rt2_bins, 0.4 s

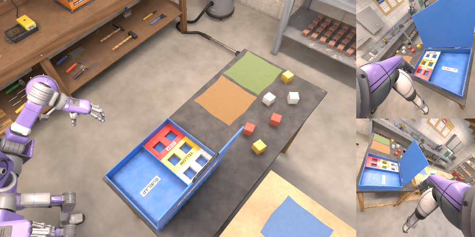R 380 -299 474, 0 0 -100, 100 0 0, 96, tips 15 -12 123, 21 106 124, 4 106 125, -13 107 122. L 515 137 388, 0 0 -100, -100 0 0, 96, tips 15 12 123, 21 -106 124, 4 -106 125, -13 -107 122. Base. Camera 823 -531 1300, 5 55 -83, 98 -18 -6

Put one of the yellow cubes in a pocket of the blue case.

0 128 128 128 128 128 128 0 128 128 128 128 128 128 128 128 128 128 128 128 128 128 128 128 128 128 0 128 128 128 128 128 128 128 128 128 128 128 128 139 172 112
